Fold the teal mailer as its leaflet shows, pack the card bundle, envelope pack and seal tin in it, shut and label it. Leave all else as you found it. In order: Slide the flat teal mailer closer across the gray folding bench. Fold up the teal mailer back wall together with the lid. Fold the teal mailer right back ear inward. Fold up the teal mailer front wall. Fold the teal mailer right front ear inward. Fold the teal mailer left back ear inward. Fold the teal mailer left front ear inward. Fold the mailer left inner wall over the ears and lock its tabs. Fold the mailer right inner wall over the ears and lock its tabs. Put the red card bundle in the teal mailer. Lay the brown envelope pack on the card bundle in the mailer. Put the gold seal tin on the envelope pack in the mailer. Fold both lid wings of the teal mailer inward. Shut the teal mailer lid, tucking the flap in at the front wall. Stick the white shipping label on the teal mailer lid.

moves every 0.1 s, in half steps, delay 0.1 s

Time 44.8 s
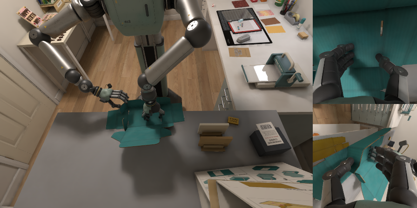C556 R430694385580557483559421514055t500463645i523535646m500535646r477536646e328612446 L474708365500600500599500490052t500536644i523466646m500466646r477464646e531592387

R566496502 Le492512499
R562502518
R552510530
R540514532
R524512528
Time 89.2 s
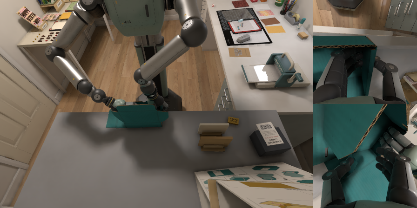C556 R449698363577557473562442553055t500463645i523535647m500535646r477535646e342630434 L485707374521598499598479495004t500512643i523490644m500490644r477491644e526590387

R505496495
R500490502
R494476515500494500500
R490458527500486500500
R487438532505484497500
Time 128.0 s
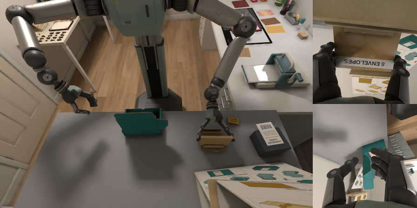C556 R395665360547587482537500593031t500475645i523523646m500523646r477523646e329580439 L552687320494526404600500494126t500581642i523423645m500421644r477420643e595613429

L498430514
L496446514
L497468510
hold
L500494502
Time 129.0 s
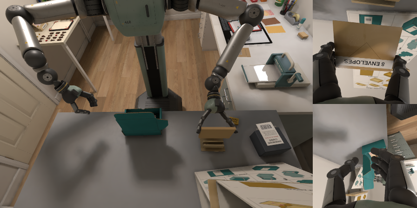C556 R395665360547587482537500593031t500475645i523523646m500523646r477523646e329580439 L550673323494527404600500494126t500581642i523423645m500421644r477420643e600606435

L426484547523500497500
L421484555529500498500
L424490557533500499500
L433494556531500499500
L439496555531498499500e478474456
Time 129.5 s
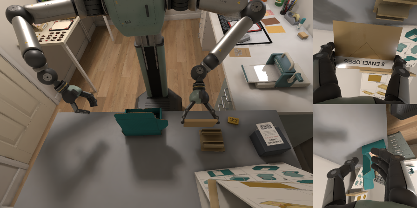C556 R395665360547587482537500593031t500475645i523523646m500523646r477523646e329580439 L532671335495547412600500494126t500581642i523423645m500421644r477420643e600602435

L448500551531498499500e465462436
L452498549531498499500e451452422
L444502550533498497500e428450404
L430504550539496496500e400452389
L416506546543494497500e383460391
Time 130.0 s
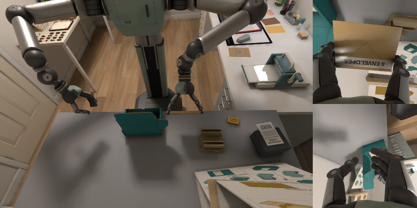C556 R395665360547587482537500593031t500475645i523523646m500523646r477523646e329580439 L515670349496569428600501495126t500581642i523423645m500421644r477420643e590592418

L401510527541496496500e372468401
L385516509539498498500e358464413
L379520496539498498500e363476432
L376524489536498500500t500489505m500507503r500509504e359482446
L381526486533500499500e364492461
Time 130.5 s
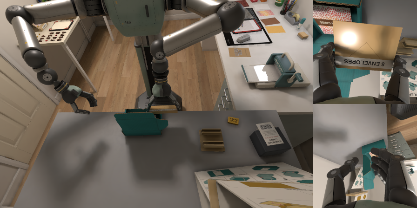C556 R395665360547587482537500593031t500475645i523523646m500523646r477523646e329580439 L487675355499591458600500498126t500581642i523423645m500421644r477420643e555583393

L387530485530500501500e371510472
L413546489526500500500
L435560490518500501500
L464572495510500502500
L484574498
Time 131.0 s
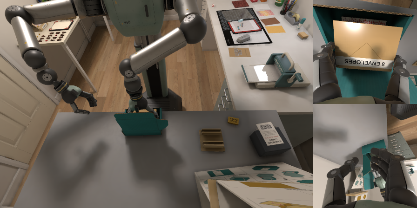C556 R395665360547586482537500593031t500475645i523523646m500523646r477523646e329579439 L458689351500599483600499498126t500582642i523423645m500422644r477421644e521590387

L498566500502500502500
L502556500502500502500
L502544502504500501500
L502534502t500488505m500505502r500506502
L502522502502502500500
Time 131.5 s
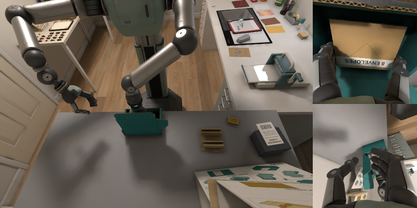C556 R395665360547587482537500593031t500475645i523523646m500523646r477523646e329579439 L457704351500599487600500498126t500582642i523422645m500422644r477422644e518599387

L502514502
hold
Li500508503r500504502
hold
hold
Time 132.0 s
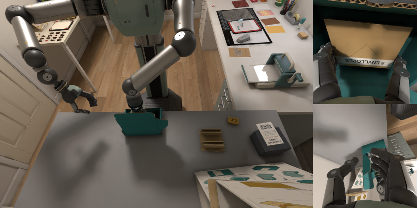C556 R395665360547586482537500593031t500475645i523523646m500523646r477523646e329579439 L457707350499599488600501498126t500582641i523422644m500422644r477422644e518601387

Lt500491504i500506503m500504502r500503502
Lt500498501i500502500m500501500r500501500
Lt500501500i500499500m500499500r500500499
Lr500499499
Lt500500499i500499500m500499500
Lt500499500i500500499m500499499r500499499
Lt500500499i500499499m500499498r500498499
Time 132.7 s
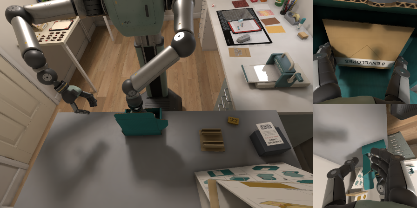C556 R395665360547586482537500593031t500475645i523523646m500523646r477523646e329579439 L457707350499599488600500497126t500585640i523419643m500420643r477420643e517601387

Li500499499m500499498
Lm500499499
L504490503r500501500
L504482503t500501500m500497499r500499500
L502466502498500500500t500498502i500502501m500499500r500501501
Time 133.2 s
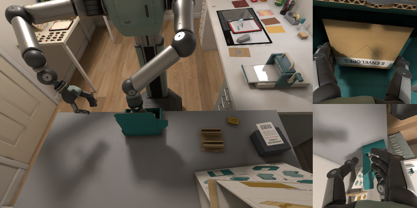C556 R395665360547586482537500593031t500475645i523523646m500523646r477523646e329579439 L457706351500599488600500497126t500585639i523418642m500418641r477419642e518600387

L501456504t500494503i500503501m500502500r500502501
L501458504498500500500t500498501i500499500m500501501r500499500
L501470504i500498499r500498499
L501484504t500502499m500499500
L504494503
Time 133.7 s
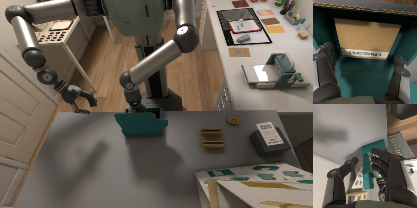C556 R395665360547586482537500593031t500475645i523523646m500523646r477523646e329579439 L457697351500599486600500497126t500583640i523418642m500418642r477418642e520595387

hold
hold
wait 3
L504498503
hold
hold
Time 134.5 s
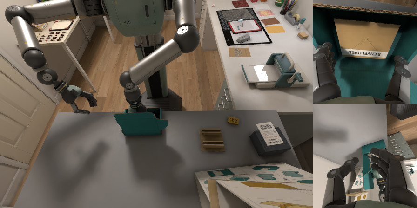C556 R395665360547586482537500593031t500475645i523523646m500523646r477523646e329579439 L458697351500599486600500497126t500584640i523417642m500418642r477417642e520595387

L504496503i500501500r500502501
L505484507t500496502i500504502m500504502r500505503
L512470512t500493504i500508504m500507504r500509504
L535458520504500501500t500490505i500510505m500510505r500511504
L561452524506500501500t500490504i500510504m500511504r500512503
L592460522508500499500t500491503i500509502m500510502r500509502
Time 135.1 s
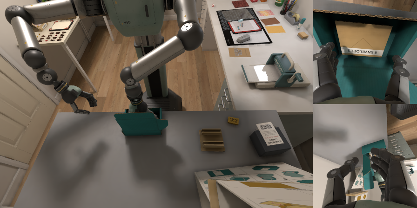C556 R395665360547586482537500593031t500475645i523523646m500523646r477523646e329579439 L461692353500599488600500497126t500579643i523424645m500423645r477425645e525592387

L618476520510500500500t500494501i500510501m500510501r500509501e591458516
L631482516510500500500t500496500i500510500m500510500r500510500e600458523
L633484514510500500500t500496500i500511500m500510500r500511500e602478532
L636490513510502500500t500493500i500510500m500510500r500509500e597490537
L634494509508504499500t500490500i500504500m500504500r500504500e591492542
